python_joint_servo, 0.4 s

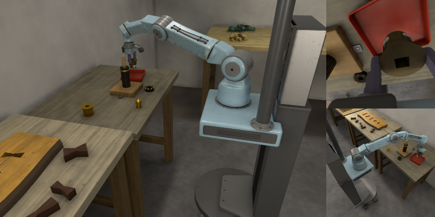R joints 17 68 -26 41 -1 89 -58, 699 -301 904, -1 1 -100, -5 -100 -1, 57. Torso joints 520. Base. Camera 68 1087 1419, 26 -83 -49, -96 -28 -3
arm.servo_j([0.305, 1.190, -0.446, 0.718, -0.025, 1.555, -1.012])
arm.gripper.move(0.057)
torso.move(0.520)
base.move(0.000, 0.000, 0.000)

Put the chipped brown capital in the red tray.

arm.servo_j([0.305, 1.223, -0.433, 0.749, 0.010, 1.470, -0.985])
arm.gripper.move(0.048)
